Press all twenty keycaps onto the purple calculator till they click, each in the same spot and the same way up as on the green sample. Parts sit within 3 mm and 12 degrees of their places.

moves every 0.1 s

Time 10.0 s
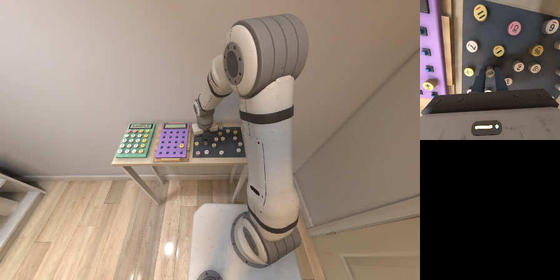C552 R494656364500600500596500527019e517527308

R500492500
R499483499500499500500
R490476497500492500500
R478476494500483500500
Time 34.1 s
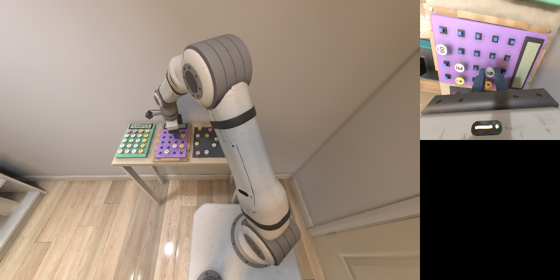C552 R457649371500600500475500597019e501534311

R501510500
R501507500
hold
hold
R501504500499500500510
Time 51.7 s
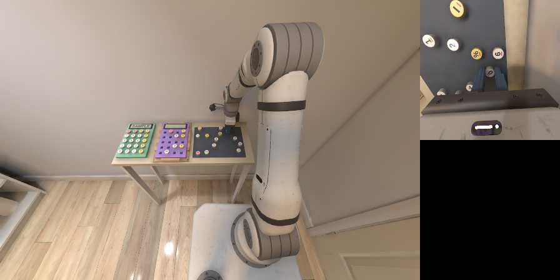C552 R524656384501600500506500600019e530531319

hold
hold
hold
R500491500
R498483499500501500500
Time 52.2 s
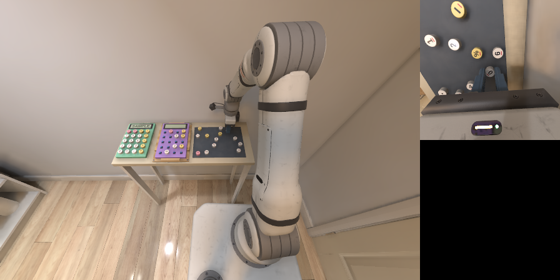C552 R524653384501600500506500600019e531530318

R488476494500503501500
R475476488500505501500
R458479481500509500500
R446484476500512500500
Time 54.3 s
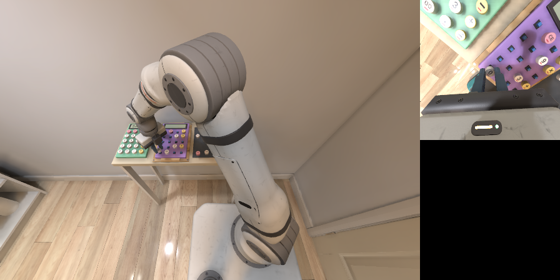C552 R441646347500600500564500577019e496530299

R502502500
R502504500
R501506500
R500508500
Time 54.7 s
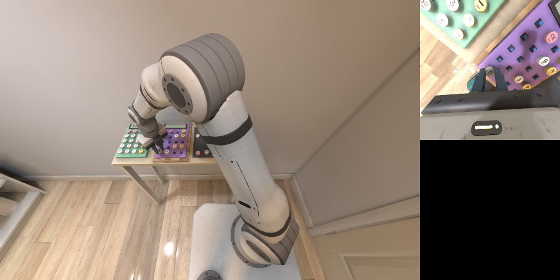C552 R441648347500600500564500577019e495530299

R500509500
R500510500
R500510500
R500508500
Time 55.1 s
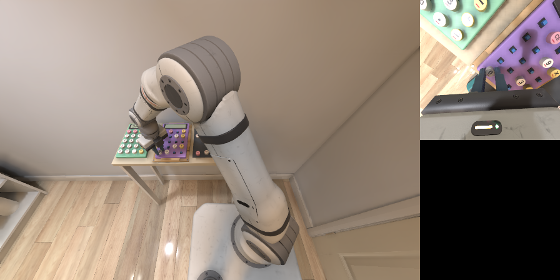C552 R441650348500600500564500577019e494531301

hold
hold
R501505501500500499510
R501502500
R501501500500500500500
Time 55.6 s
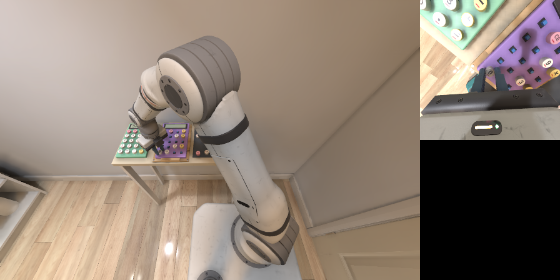C552 R441650347501600500564500577025e494531300

hold
hold
hold
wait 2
R499491500
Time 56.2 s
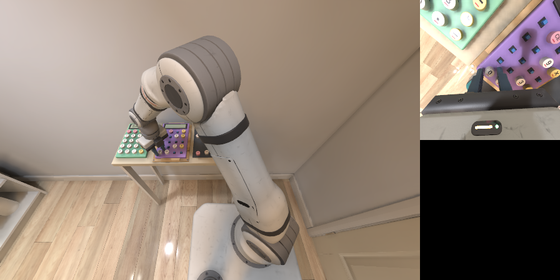C552 R441650347500600500564500577029e494531300

R502484500
R512484501500499500500
R526491501500497500500
R541496502500495500500
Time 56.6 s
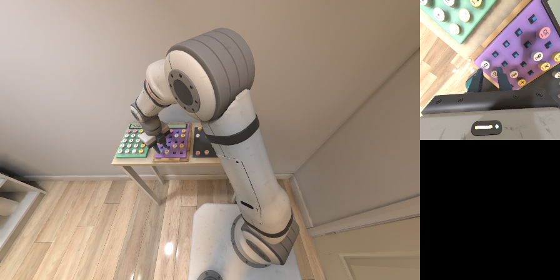C552 R446645347500600500562500578029e499528298

R553498502500493500500
R560501503500492500500
R561504503500493499500
R555510502500494499500
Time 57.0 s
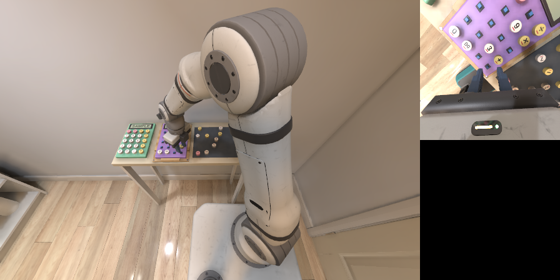C552 R470645348499600500554501584029e512522295

R546516502500494499500
R532516502501496499500
R520513501501498499500
R509507500
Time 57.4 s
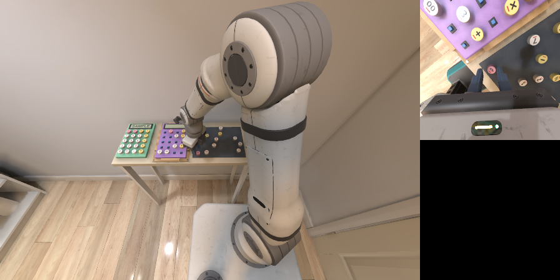C552 R484651349500600500549500587029e516522296

hold
R499500501500500500500
hold
R500500500
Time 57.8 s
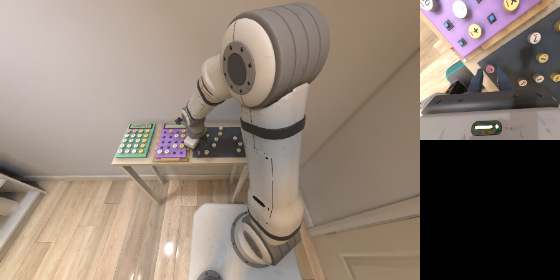C552 R485651349500600500549500587029e516522297

hold
R500506500
R501511500
R501511500
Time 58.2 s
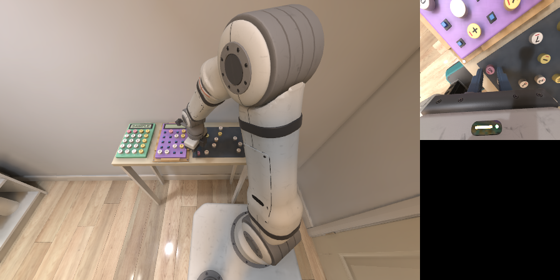C552 R485654349500600500549500587029e515523298

R500507500
hold
R500501500
R501500500500500500480
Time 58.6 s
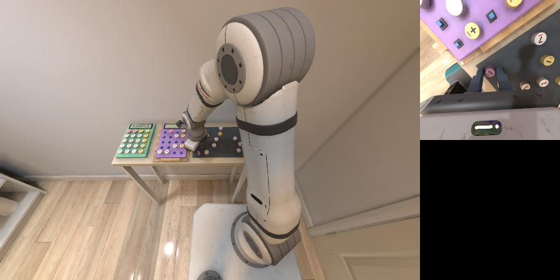C552 R485656349500600500549500587029e514523300

hold
R500500500
hold
hold
hold
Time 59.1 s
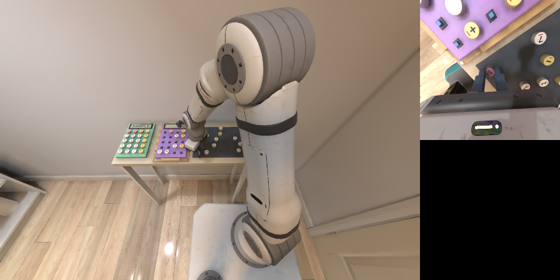C552 R485656349500600500549500587019e514523300

R500491500
R498483501
R490477506500501500500
R480476513500502500500
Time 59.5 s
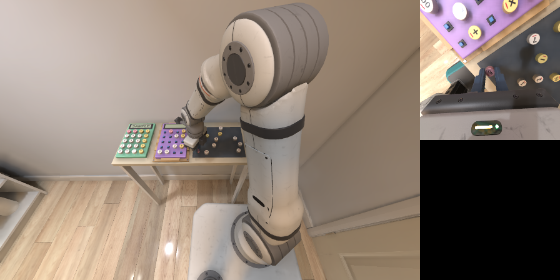C552 R483650350500600500549500587019e516522297

R468479521500503500500
R459484527500505500500
R453492531499506500500
R451497533500506500500
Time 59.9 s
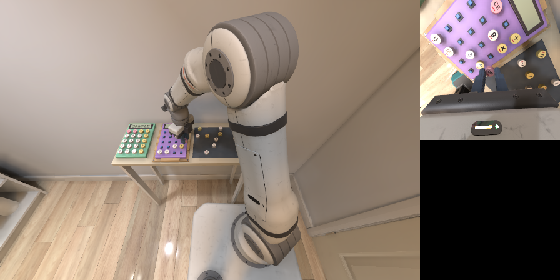C552 R468643361501600500555500584019e509526302

R451500533500506501500
R452500532500506501500
R458502528500505501500
R465503523501504501500
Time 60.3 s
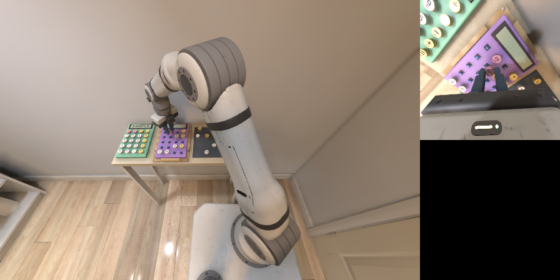C552 R448643374501600499561500579019e497536312

R476505516501503501500
R485506510
R493504505
hold
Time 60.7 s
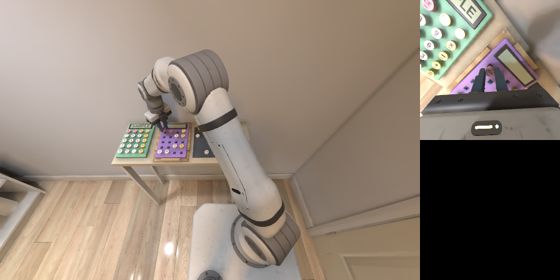C552 R441645379500600500564500577019e493541316

hold
hold
R501504500
R501508500
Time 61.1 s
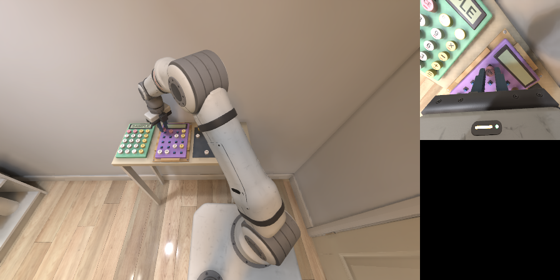C552 R441646379500600500564500577019e492541316

R501510500
R501509500
R500509500
R500510500
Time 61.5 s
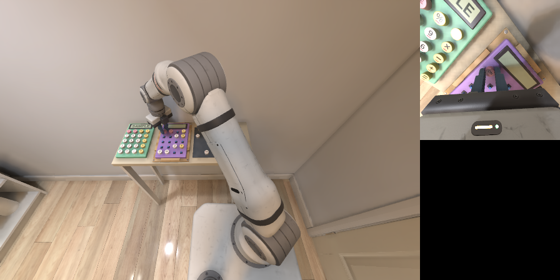C552 R441650379500600500564500577019e492543318

hold
R501507500
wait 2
R501504500500500499510
R501502500500500499509
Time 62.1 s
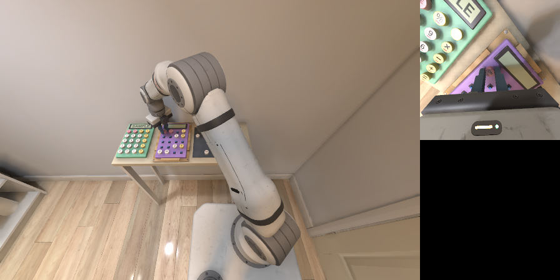C552 R441650379500600500564500577019e491543318

R501501500
hold
hold
hold
hold
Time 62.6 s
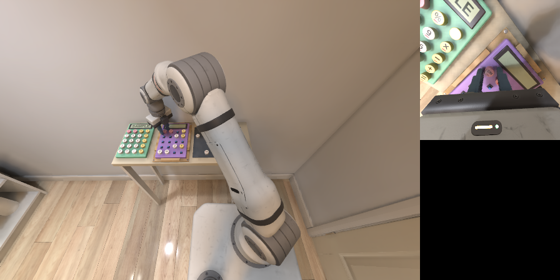C552 R441650379500600500564500577028e491543317

hold
R500491500
R502483500500501500500
R513483501500505500500
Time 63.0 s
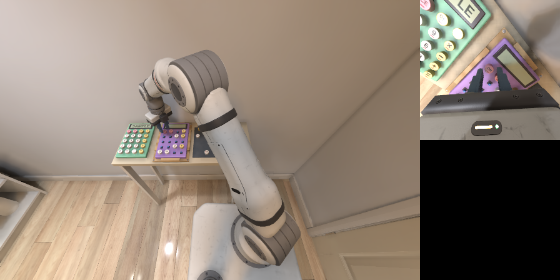C552 R441647379500600500564500577028e492542316

R527490504499509500500
R543496507500515500500
R556499508500519500500
R563499509500521500500
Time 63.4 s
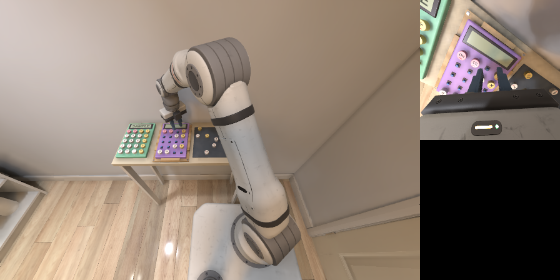C552 R458644381500600500578500563028e502536315

R565499510500522500500
R565500510500523500500
R566500510500523500500
R566501510500522499500
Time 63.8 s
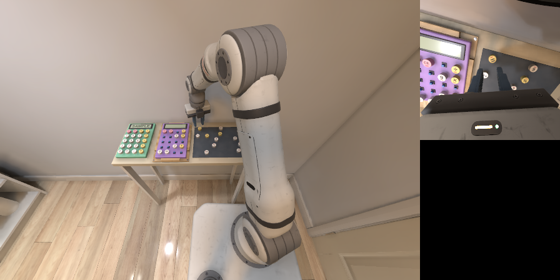C552 R489644386499600500595501530028e515531315

R565504509499522499500
R557510508500519499500
R547516508500516499500
R533516505500511499500
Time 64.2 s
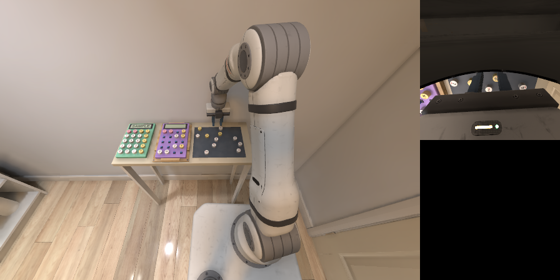C552 R511649389500600500600500504028e525531318

R520513503500507500500
R509506501
hold
R500500500
hold
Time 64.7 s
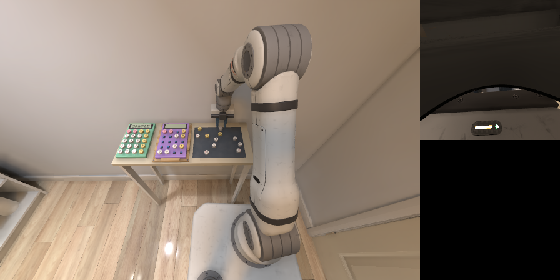C552 R515651389500600500600500500028e527532320

R500501500
R500507500
R500512500
R500512500
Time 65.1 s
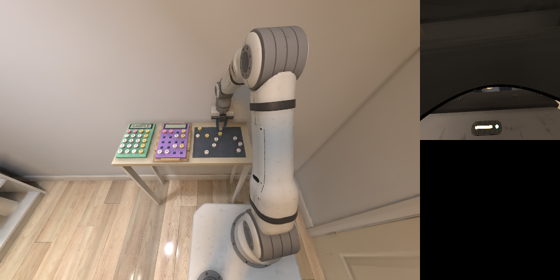C552 R515655389500600500600500501028e526533321

R500507500
hold
hold
R500500500500501500481
hold
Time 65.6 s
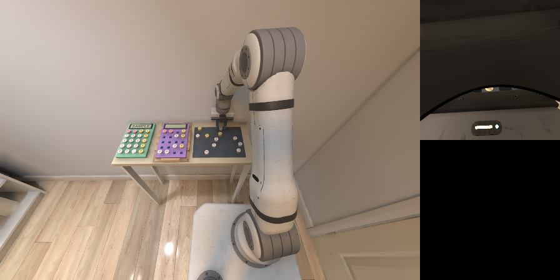C552 R515656389500600500600500500028e526534322

hold
hold
hold
hold
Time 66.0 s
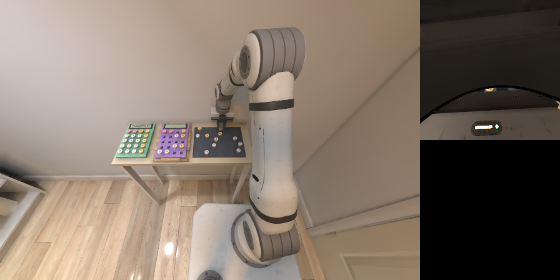C552 R515656389500600500600500500019e526534322

hold
hold
R500491500
R499482499500498500500
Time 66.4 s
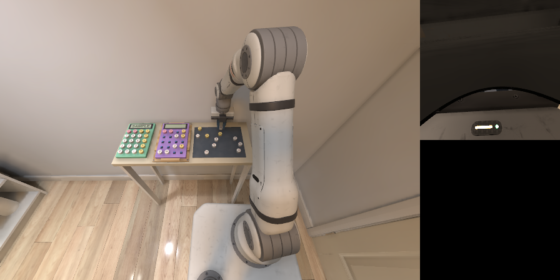C552 R515655389500600500600500500019e526533321

R493476497500489500500
R486476494500479500500
R478479490500466499500
R473484486500455499500
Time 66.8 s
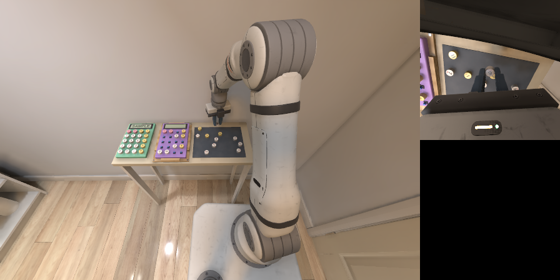C552 R509645387500600500596500529019e525529315

R469491485500449500500
R467497485500448500500
R467500485500447500500
R467500484500447500500
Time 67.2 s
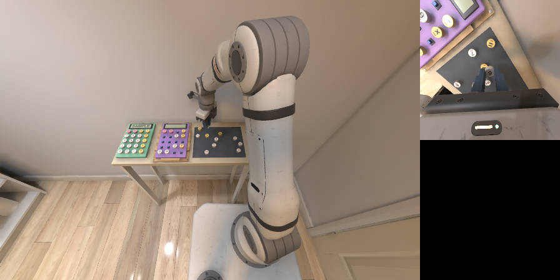C552 R494643380501600500541500591019e520528311

R467500484500447500500
R467500485500447500500
R467500485500447500500
R468500485500448500500
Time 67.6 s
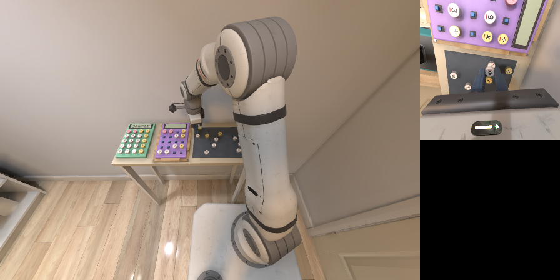C552 R480643374500600500466500594019e514527308

R468500484500448500500
R467500484500447500500
R467499485500447500500
R468500485500448500500
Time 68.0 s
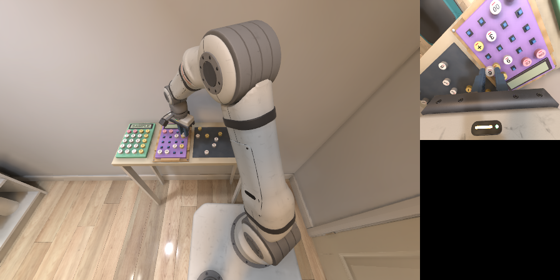C552 R468643368501600500415500553019e508528306

R472501487500454500500
R477504489500462500500
R484505493500473500500
R490506495500483501500
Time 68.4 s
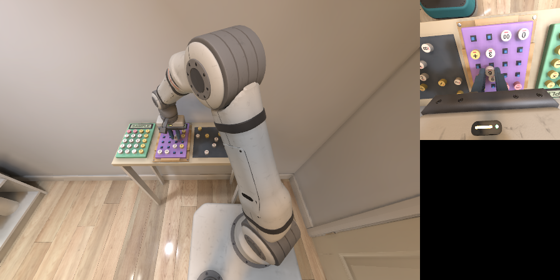C552 R458645364501600500400501496019e504529305

R495504498500492501500
hold
hold
hold
R501503500
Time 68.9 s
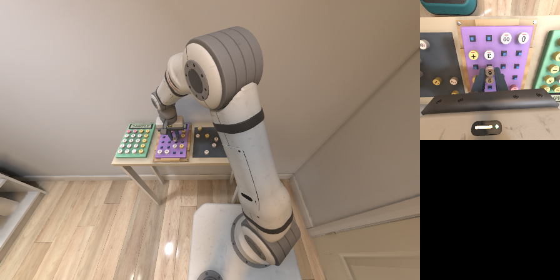C552 R457646363500600500400500492019e503530305

R502507499
R501510499
R500510500
R500510500
